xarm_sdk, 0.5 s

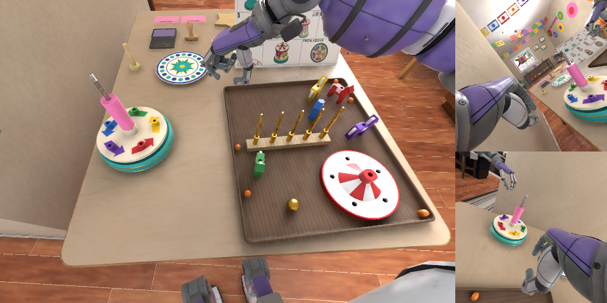R 524 -133 911, -2 10 -99, 56 83 7, 18, tips 16 23 106, 17 69 107, 6 44 74, -10 40 66. L 519 362 909, 43 -25 -87, -76 42 -50, 10, tips 15 -34 125, 21 -60 126, 4 -59 125, -12 -60 122. Base. Head -18 59. Camera 174 -21 1205, 48 -16 -86, -31 -95 0
right.set_servo_cartesian([523.6, -133.2, 911.3, 175.8, -4.1, 146.1])
right.set_gripper_position(162)
right.move_thumb(16.4, 23.3, 106.2)
right.move_index(17.2, 69.4, 107.3)
right.move_middle(6.0, 43.7, 74.2)
right.move_ring(-9.9, 40.1, 66.4)
left.set_servo_cartesian([518.5, 361.8, 909.4, -150.1, 0.0, -119.4])
left.set_gripper_position(90)
left.move_thumb(14.7, -34.2, 124.5)
left.move_index(21.0, -59.5, 125.7)
left.move_middle(4.1, -59.3, 125.0)
left.move_ring(-12.4, -60.3, 121.7)
base.move(0.0, 0.0, 0.0)
head.move(-18.2, 59.3)

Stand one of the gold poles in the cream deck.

right.set_servo_cartesian([437.1, -189.3, 890.5, 174.6, 0.0, 144.7])
right.set_gripper_position(152)
right.move_thumb(17.5, 24.5, 106.0)
right.move_index(17.2, 69.4, 108.3)
right.move_middle(6.1, 43.7, 74.7)
right.move_ring(-9.9, 40.1, 65.4)
left.set_servo_cartesian([518.5, 362.1, 909.1, -150.1, 0.0, -119.3])
left.set_gripper_position(93)
left.move_thumb(14.6, -33.9, 124.3)
left.move_index(21.0, -59.7, 125.7)
left.move_middle(4.1, -59.6, 125.0)
left.move_ring(-12.5, -60.7, 121.8)
base.move(-0.1, 0.0, 0.0)
